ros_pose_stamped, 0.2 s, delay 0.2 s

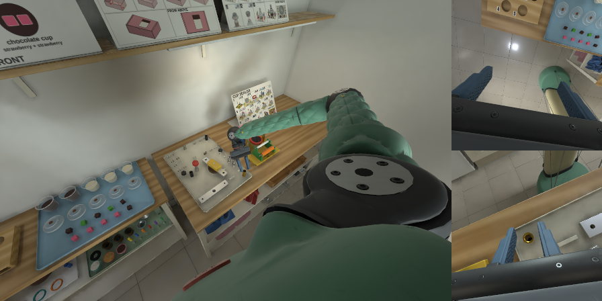R 490 -475 81, -65 14 -74, 21 98 0, 36. L 625 635 593, 0 0 -100, 0 -100 0, 110. Base. Head -38 47. Camera 123 -48 830, 54 -42 -73, -61 -79 0
right_pose: {position: {x: 0.4900, y: -0.4746, z: 0.0814}, orientation: {x: -0.097, y: -0.929, z: -0.037, w: 0.357}}
right_gripper: {position: 0.0363}
left_pose: {position: {x: 0.6249, y: 0.6352, z: 0.5935}, orientation: {x: 1.000, y: 0.000, z: -0.001, w: 0.001}}
left_gripper: {position: 0.1100}
base: {forward: 0.0000, left: 0.0000, turn_left: 0.000}
head: {pan: -0.656, tilt: 0.819}

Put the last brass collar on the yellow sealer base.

right_pose: {position: {x: 0.4908, y: -0.4753, z: 0.0438}, orientation: {x: -0.097, y: -0.929, z: -0.037, w: 0.356}}
left_pose: {position: {x: 0.6253, y: 0.6350, z: 0.5935}, orientation: {x: 1.000, y: 0.000, z: -0.001, w: 0.000}}
base: {forward: 0.0001, left: -0.0001, turn_left: 0.000}
head: {pan: -0.654, tilt: 0.818}
